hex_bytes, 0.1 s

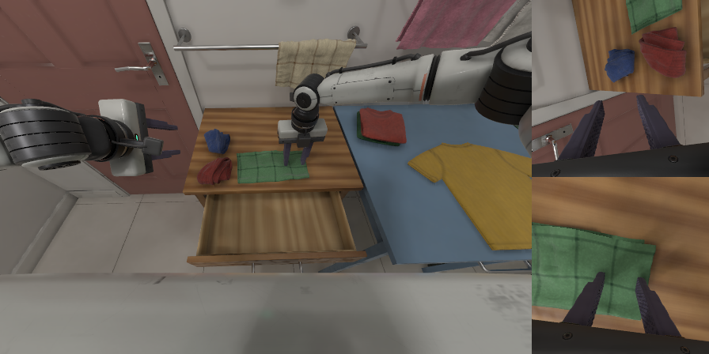R 100 482 393, 0 100 5, 100 0 7, 48. L -244 330 338, 5 70 71, 2 71 -70, 51. Base. Head 0 56. Camera 1328, 0 83 56, 100 0 0

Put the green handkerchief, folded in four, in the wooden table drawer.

7FE7FF8298008008009F48008008008008008009A0800800800800800
